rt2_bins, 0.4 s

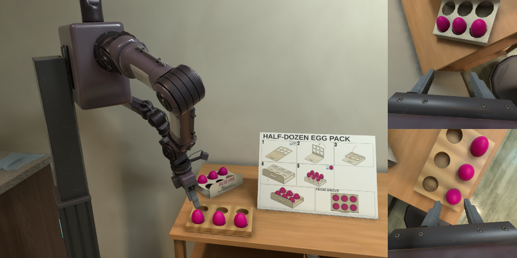R 250 -290 104, 24 -10 -97, -16 -99 7, 47. L 403 84 119, 46 -26 -85, -87 -33 -37, 74. Base. Camera -199 -1147 677, 45 84 -31, 87 -49 -5

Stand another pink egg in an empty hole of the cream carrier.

0 127 125 127 128 128 125 146 128 128 128 128 128 128 84 128 128 128
